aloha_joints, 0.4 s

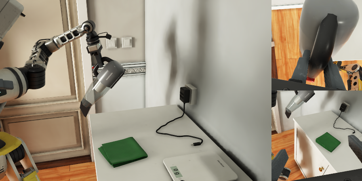R joints 68 46 -23 110 128 -82 133, 351 -104 379, -8 92 -38, 89 23 38, 110. L joints 77 138 -53 107 -78 101 3, 114 599 270, 16 19 -97, 48 -87 -9, 25. Torso joints 387. Camera 945 -385 577, -50 80 -34, 85 52 -2
[1.341, 2.401, -0.917, 1.859, -1.358, 1.758, 0.046, 0.23, 1.187, 0.801, -0.396, 1.928, 2.229, -1.434, 2.319, 1.00, 0.387]

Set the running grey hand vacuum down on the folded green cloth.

[1.232, 2.318, -0.697, 1.785, -1.218, 1.850, -0.140, 0.00, 1.184, 0.804, -0.393, 1.929, 2.232, -1.434, 2.317, 1.00, 0.388]
